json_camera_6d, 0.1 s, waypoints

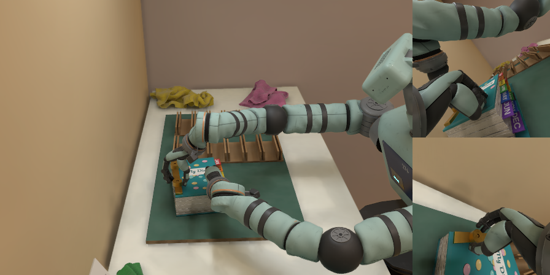R -81 118 1374, 3 90 44, -86 -21 47, 33, tips 11 16 104, 20 62 105, 4 61 105. L 21 130 1374, -3 42 91, 37 85 -38, 0, tips 18 -37 68, 14 -43 105, 5 -36 62. Base. Camera 800, -3 -90 -44
{"right": {"position": [-0.081, 0.118, 1.374], "rotation": [-0.515, 0.386, -0.765, -0.857, -0.205, 0.473], "gripper": 0.033, "thumb": [0.011, 0.016, 0.104], "index": [0.020, 0.062, 0.105], "middle": [0.004, 0.061, 0.105]}, "left": {"position": [0.021, 0.130, 1.374], "rotation": [0.927, -0.326, 0.184, 0.373, 0.847, -0.378], "gripper": 0.000, "thumb": [0.018, -0.037, 0.068], "index": [0.014, -0.043, 0.105], "middle": [0.005, -0.036, 0.062]}, "base": [0.000, 0.000, 0.000]}

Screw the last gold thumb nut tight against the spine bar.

{"right": {"position": [-0.082, 0.116, 1.373], "rotation": [-0.515, 0.387, -0.765, -0.857, -0.204, 0.474], "gripper": 0.035, "thumb": [0.012, 0.014, 0.104], "index": [0.020, 0.065, 0.105], "middle": [0.005, 0.065, 0.105]}, "left": {"position": [0.020, 0.133, 1.376], "rotation": [0.929, -0.320, 0.185, 0.368, 0.846, -0.387], "gripper": 0.000, "thumb": [0.019, -0.037, 0.068], "index": [0.014, -0.041, 0.104], "middle": [0.005, -0.036, 0.062]}, "base": [0.000, 0.000, 0.000]}
